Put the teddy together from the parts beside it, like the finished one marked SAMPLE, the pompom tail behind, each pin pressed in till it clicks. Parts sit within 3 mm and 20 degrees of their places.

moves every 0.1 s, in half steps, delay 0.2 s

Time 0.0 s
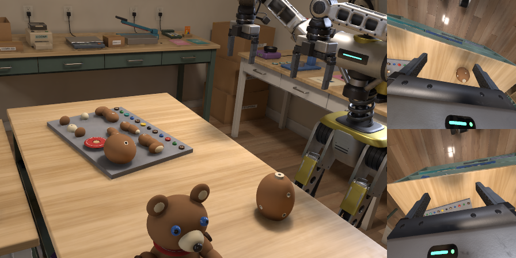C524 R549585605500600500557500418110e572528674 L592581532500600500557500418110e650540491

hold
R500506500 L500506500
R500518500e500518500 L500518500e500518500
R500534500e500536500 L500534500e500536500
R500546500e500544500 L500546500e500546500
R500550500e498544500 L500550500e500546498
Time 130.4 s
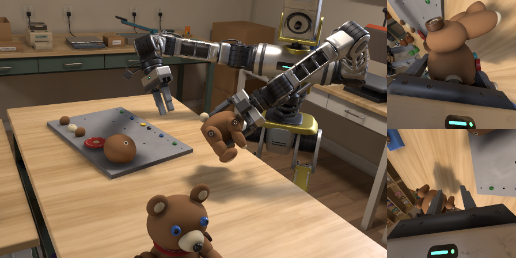C524 R481616533529585457446552566055e476582628 L528619518425566493550549429098e625549553

R361552539501492560500 L468466473529452534500
R367550538505494559500 L472464464536444536500
R378548533506494554500 L481468457538440536500
R408544521504494540500 L493472454539438533500
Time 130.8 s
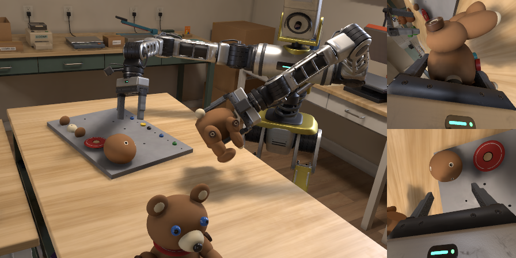C524 R448629543488590458423519562092e475585635 L521613512417551477556574462098e627553549

R440540509502496524500 L503482454543438530500e513534476
R469530500501500512500 L513488453544438528500e509532479
R489520497 L522498455546436526500e501524487
R499508496 L527504460545436522500e493516496
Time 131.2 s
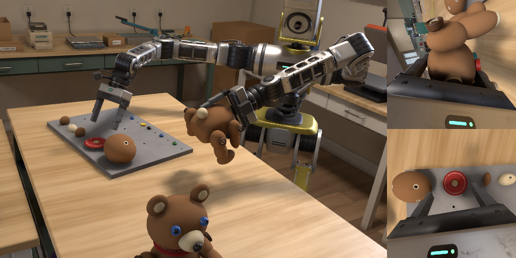C524 R434637546471587460420501559092e475587636 L521609503422544456546589507098e629559545

R500504500500500500500 L533512467546438519500e489512499
L537518474550438516500e488510501
L539526482551438514500e486512501
L540532496550440510500
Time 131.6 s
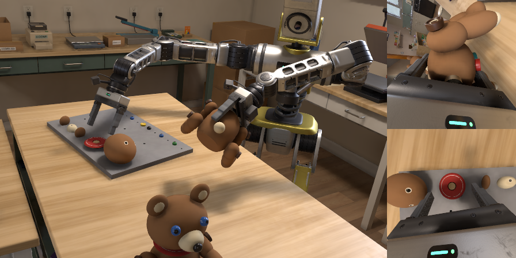C524 R433639546470587460420500560092e475588635 L527612494441553439517582555098e627562545

L543534506551440508500
L544538520555442505500
L543538530558444500500
L540538545561446497500
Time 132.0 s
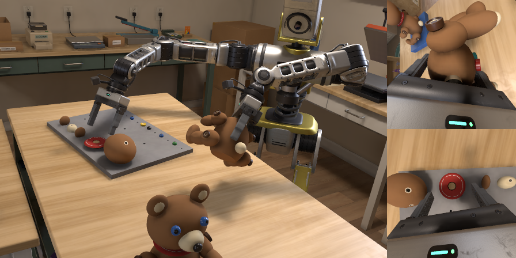C524 R433639546470587460420500560092e475588635 L538621495468577445475549584098e624566545

L535536557561450495500
L532536560556456492500
L526538555548464492500
L517546541534476496500
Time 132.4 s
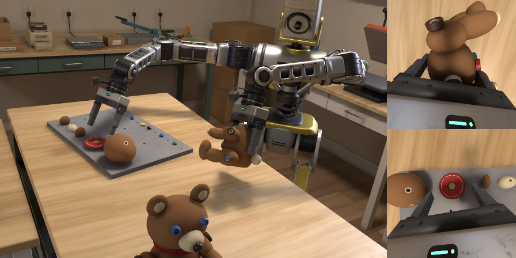C524 R433639546470587460420500560092e475588635 L545628504486595473447515583098e620572545

L508552523518488498500
L504550509508496498500
L501542504
L500530500
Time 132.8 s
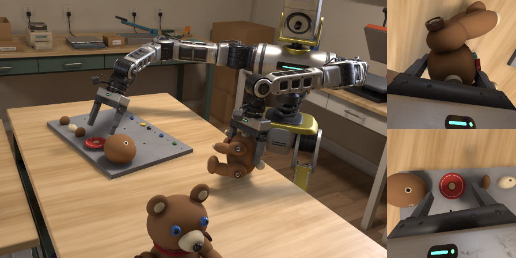C524 R433639546470587460420500560092e475588635 L548639512492599493435500576098e619579544

L500520500
L500510500
L500506500
hold
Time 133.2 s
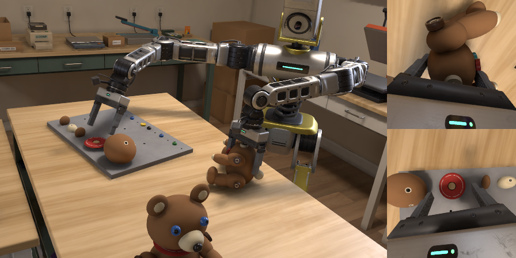C524 R433639546470587460420500560092e475588635 L548646512492599493435500576098e618581544

hold
hold
R497516495 L500502500500500500510
R493534489 L500502500500500500508
R490544484e502502477
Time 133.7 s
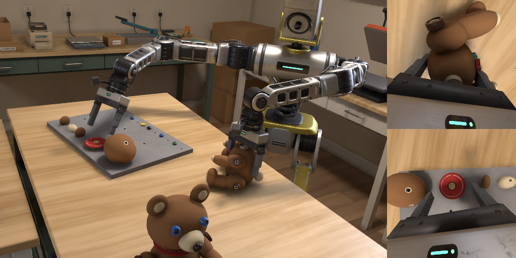C524 R433639546470587460420500560092e475588635 L548646512492599493435500576098e618582544

R490546484e502502475
R491536490 L500500498
R494524493 L497500497
L495498497
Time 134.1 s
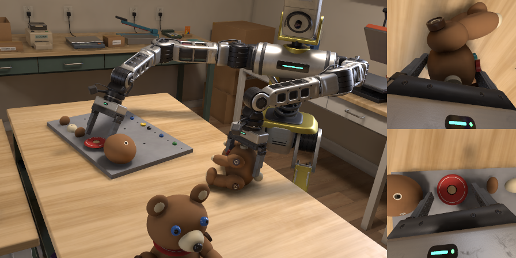C524 R431649543470587460420500560092e476589630 L548646512492599493435500576106e618581544

L496498499
hold
hold
R500500500500500500460 L500500498
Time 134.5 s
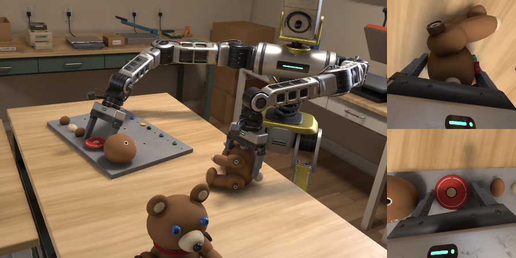C524 R430650542470587460420500560092e476589629 L547646511492599493435500576106e617582545

R500500500500500500460
R500500500500500500460
R500500500500500500490
R500500500500500500490
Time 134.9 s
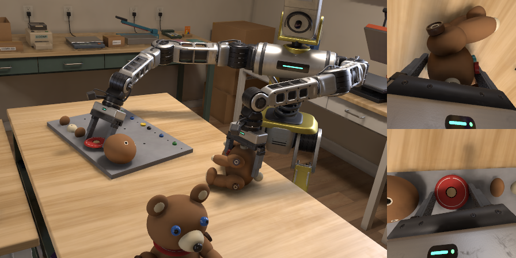C524 R430650542470587460420500560077e476589629 L547646511492599493435500576106e617582545

R500500500500500500490
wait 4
R500496500 L500494500
R500488500 L500484500
R500478500 L500464500
R500468500 L500446500
R500454502 L500428500
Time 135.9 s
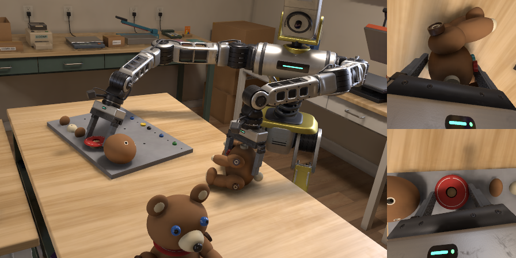C524 R430647542470587460420500560077e476589629 L547640511492599493435500576106e617580545

R505438503 L500416500500500502500
R523428500 L506412499502510510500
R544426495 L517416494503522520500
R574432483 L531426490506538533500
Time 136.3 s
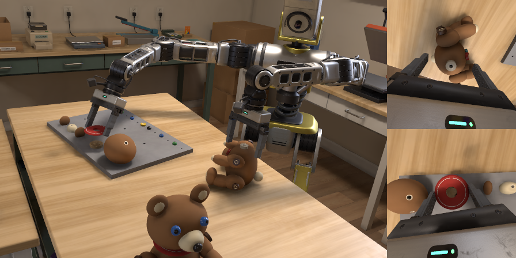C524 R434633542470587460420500560077e475586632 L548623511487599495439496579106e619572545

R601444474 L538436488506550548504
R620454468e504480483 L544448487502556557500
R627460466e505478472 L546458486497556563500
R629466465500502500500e508478459 L548468486493554564500
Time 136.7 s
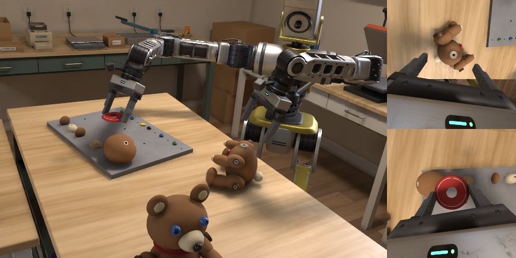C524 R453623537470586460420500560077e476582631 L555610509457590506471480593110e643571536

R631472465e511476448 L547472484488552565500
R631478465e517472438 L547484484484546566500
R631480465 L546492486483538564500
R631484465 L537500491486526549500
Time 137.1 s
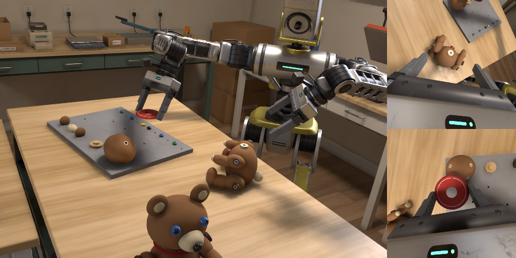C524 R485615529469586460420500561077e478577620 L567604505422558525522488597110e664586533

R633490464 L523502494489516532500
R634494466501502498500 L510502498494508516500
R634498466
R633502464e567478413
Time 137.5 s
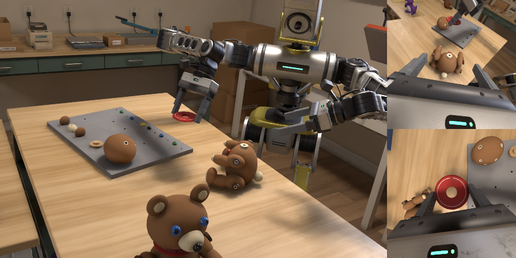C524 R510613522470587461421500561077e486572602 L572604503415543530533500594110e670597535

R629508465e576480417
R618516470498500500500
R601524474
R568528483
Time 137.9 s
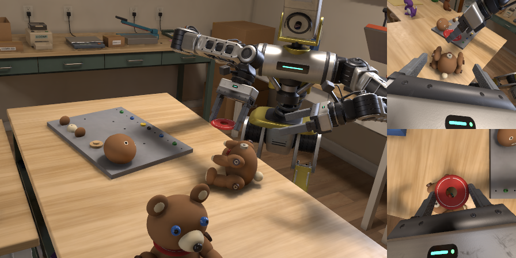C524 R540616513469587461421500562077e501569584 L572604503415542530533500594110e670597535

R537530491
R514526497
R503518497500500500500
R500510500
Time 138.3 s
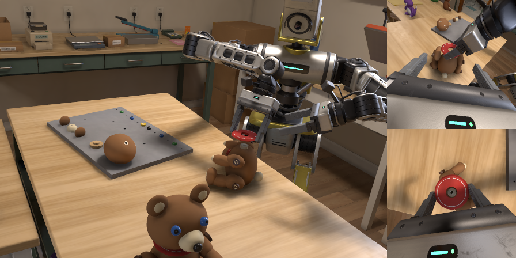C524 R548621511469587460421500562077e508571578 L572604503415543530533500594110e670597535

hold
hold
hold
hold
R500504498
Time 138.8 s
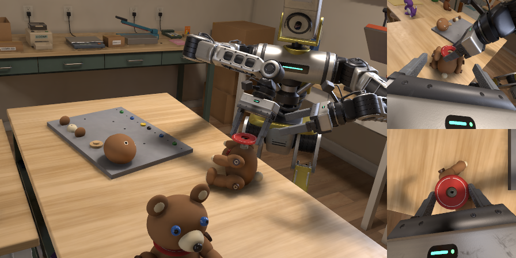C524 R548622511469587461421500562077e508572578 L572604503415543530533500594110e670597535

R500512498
R500518500501500498500
R500520500
R500520500
R500518500
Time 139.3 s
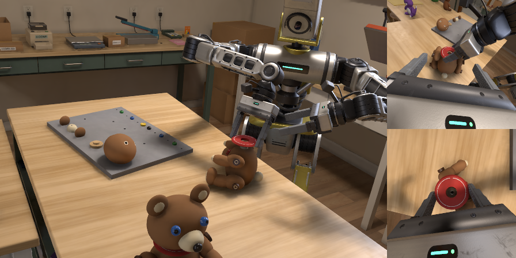C524 R548626511470587461421501562077e508573578 L572604504415543530533500594110e670597535

R500514500
R500514500
R500516500
hold
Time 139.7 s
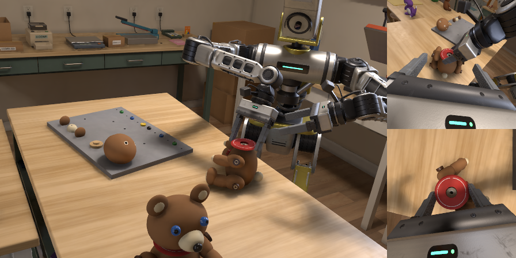C524 R548627511470587460421501562077e508574577 L572604504415543530533500594110e670597535

hold
hold
R500506502
R500498502
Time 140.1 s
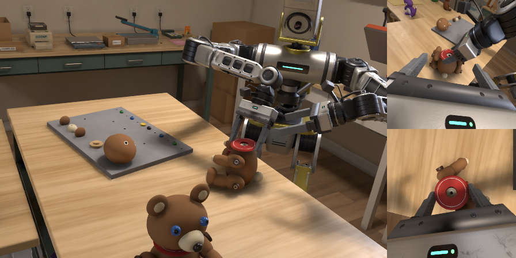C524 R548627511470587460421501562077e508574577 L572604504415543530533500594110e670597535

R500490500
R500484500
R500488500
hold
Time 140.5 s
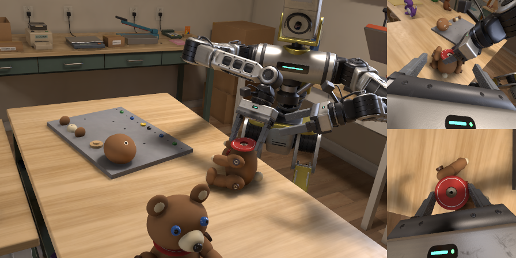C524 R548626511470587461421501562077e508574577 L572604504415543530533500594110e670597535

R500498500
hold
hold
hold
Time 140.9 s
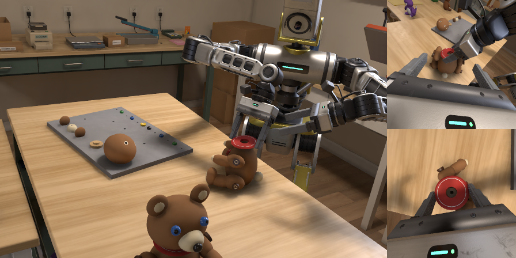C524 R548625511470587461421501562077e508573578 L572604503415543530533500594110e670597535

R500504498495500505500
R501508498492500508500
R502512500493500506500
R500516500
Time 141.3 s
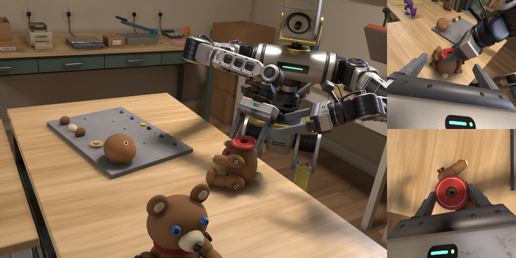C524 R548626511467584458421500562077e508573577 L572604504415543530533500594110e670597535

R498514500
R498512500
R500506500
hold
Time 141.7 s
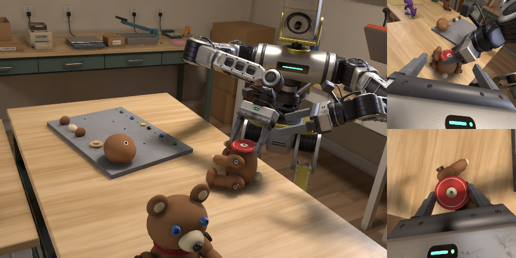C524 R548628511467584457421500562077e508575577 L572604503415543530533500594110e670597535

hold
R500504500500500500515
hold
hold
hold
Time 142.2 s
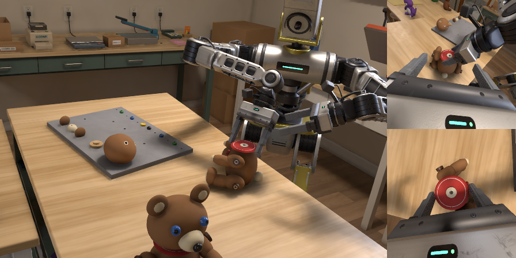C524 R548629511466584457422500562092e508575577 L572604504415543530533500594110e670597535

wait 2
R500492500
R500480502
R499464504500502500500
R491452506502506500500
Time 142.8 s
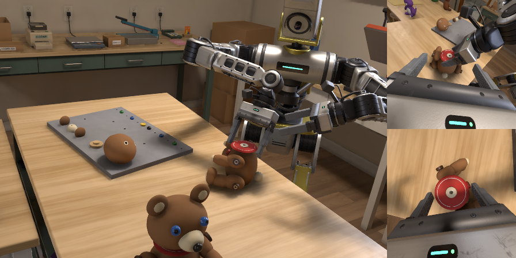C524 R548628511466584457421500562092e508574577 L572604503415543530533500594110e670597535

R465454509501518496500e487474516
R435466510500532494500e475484523
R397488510498548492500e466498527
R372508510498558492500e458510531
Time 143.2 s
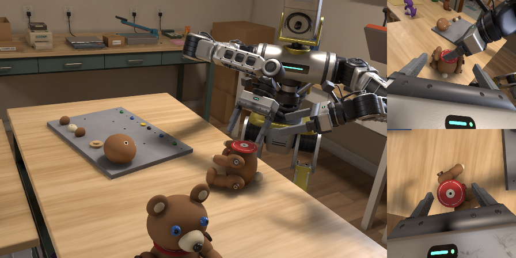C524 R543618513464585461428501569092e506569580 L572604503415542530533500594110e670597535

R362518510498564492500e460514531
R360520511497566495518
R360518511494566500500
R360516511493566504500
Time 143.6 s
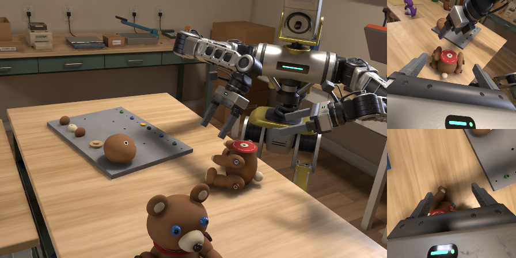C524 R512621515455587480470507595103e497572587 L572604504415543530533500594110e670597535

R360516511491564506500
R362516510492564508500
R369516511490560511500
R381520510490554511500
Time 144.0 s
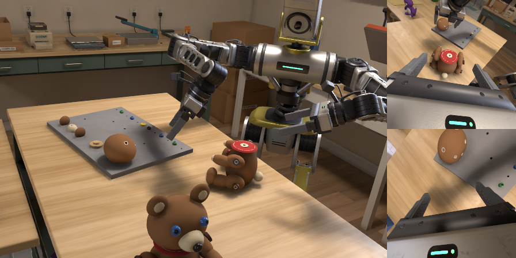C524 R485624518447585497513512598110e495576589 L572604504415543530533500594110e670597535

R409522507492540510500
R439526503496524507500
R467522500497510505500
R485516500
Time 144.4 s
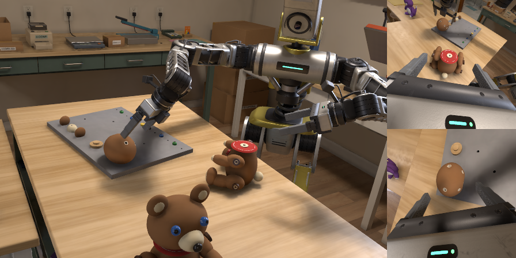C524 R461629520443581513547519586110e497581585 L572604503415543530533500594110e670597535

R496508501
hold
hold
hold
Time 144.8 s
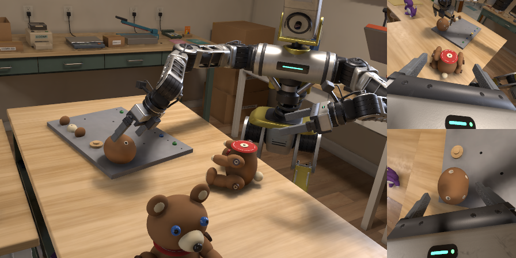C524 R459631521443581513548520585110e497582585 L572604503415543530533500594110e670597535

hold
R498506500
R494514501
R488526503
R484536504
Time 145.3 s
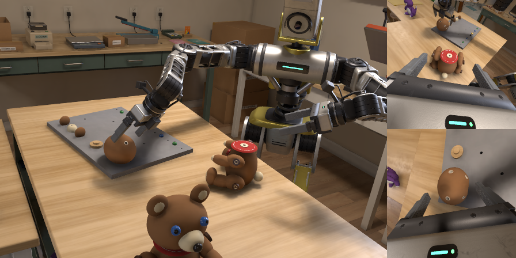C524 R458633521443581513548520585110e497583585 L572604504415543530533500594110e670597535

R481542505
R480540503500498500500
R484536502
R486528501
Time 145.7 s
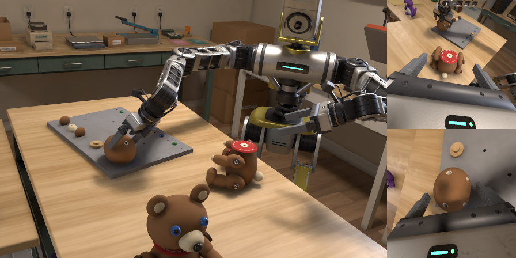C524 R454642522443581513547520586110e496587585 L572604504415543530533500594110e670597535

R492518500
R496508499
hold
hold
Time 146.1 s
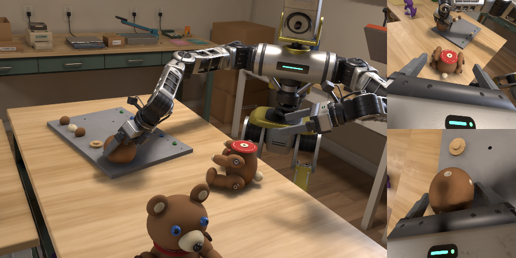C524 R452645522443581513547520586110e497589585 L572604504415543530533500594110e670597535

R500500500500500500460
R500500500500500500460
R500500500500500500460
R500500500500500500490
R500500500500500500490
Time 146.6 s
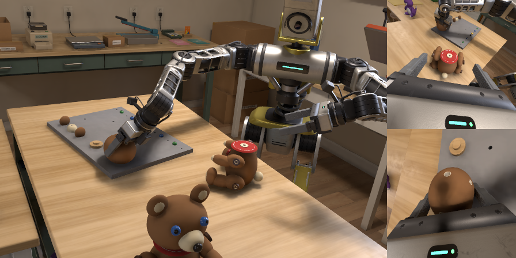C524 R452645522443581513547520586094e497590585 L572604504415543530533500594110e670597535

R500500500500500500490
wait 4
R500496500
R500490500
R500478500
R504468501
R516458500501494496500
R535452501502484493500
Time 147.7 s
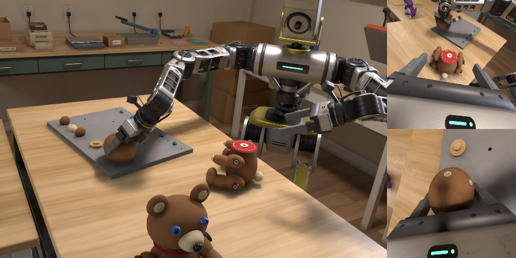C524 R452642522443581513547520586094e496587585 L572604503415543530533500594110e670597535

R565452504505468486500e471460538
R593458507506454482500e466462546
R614466508507442480500e470470545
R626468509507436478500
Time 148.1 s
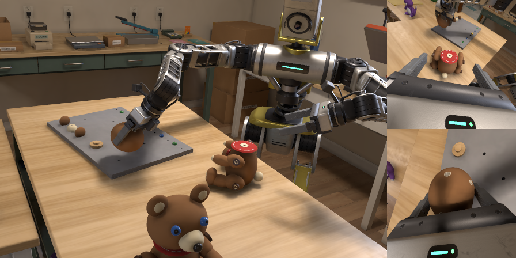C524 R463632522447585505533515593094e490580593 L572604503415543530533500594110e670597535

R632470510505432480500
R632468510504430483500
R632468510500430485500
R632466510497430488500
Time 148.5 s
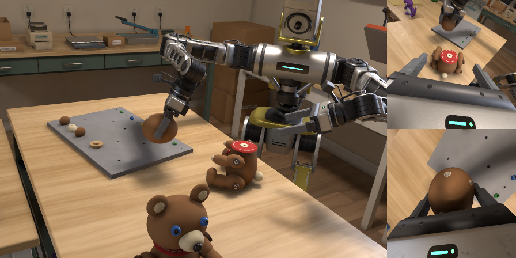C524 R490625524462591485486510599094e486576600 L572604504415543530533500594110e670597535

R632466510494430491500
R634466509490430494500e504484499
R634466509487430497500
R635466511485430500500
